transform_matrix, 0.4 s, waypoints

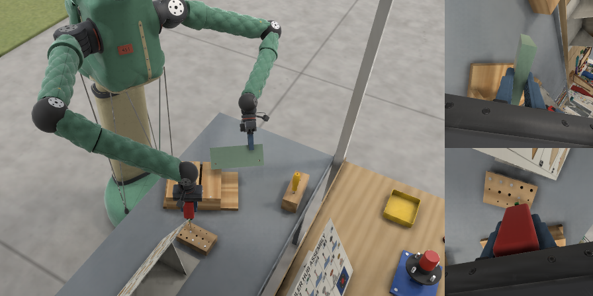R 841 -159 207, 1 1 -100, -60 -80 -1, 42. L 697 273 183, 61 -34 -72, 61 -37 70, 18. Base. Camera 1763 -688 1612, -57 42 -71, 58 81 2
right matrix: 0.801 -0.599 0.007 0.841 -0.599 -0.801 0.007 -0.159 0.001 -0.010 -1.000 0.207; gripper: 0.042
left matrix: 0.503 0.611 0.611 0.697 0.864 -0.374 -0.336 0.273 0.023 0.697 -0.716 0.183; gripper: 0.018
base: 0.000 0.000 0.000

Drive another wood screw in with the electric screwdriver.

right matrix: 0.801 -0.599 0.007 0.841 -0.599 -0.801 0.007 -0.158 0.001 -0.009 -1.000 0.197; gripper: 0.032
left matrix: 0.503 0.611 0.612 0.696 0.864 -0.370 -0.341 0.273 0.018 0.700 -0.714 0.184; gripper: 0.000
